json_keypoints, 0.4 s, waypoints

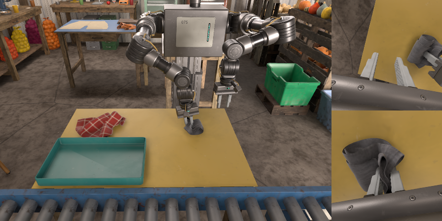R 484 -46 841, -1 17 -99, 12 -98 -17, 15. L 474 121 962, 0 0 -100, 12 -99 0, 36. Base. Camera 1460 -195 1572, -84 2 -55, 2 100 1
{"right": {"points": [485.8, -66.0, 959.2, 482.3, -28.6, 843.9, 486.4, -62.8, 838.0]}, "left": {"points": [474.5, 121.0, 1082.0, 477.5, 92.9, 962.1, 470.6, 148.5, 961.9]}, "base": [0.0, 0.0, 0.000]}

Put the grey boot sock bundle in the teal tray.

{"right": {"points": [485.9, -66.6, 954.3, 481.8, -35.2, 837.9, 484.9, -60.8, 833.8]}, "left": {"points": [475.4, 120.9, 1081.7, 478.3, 92.9, 961.7, 471.5, 148.4, 961.6]}}
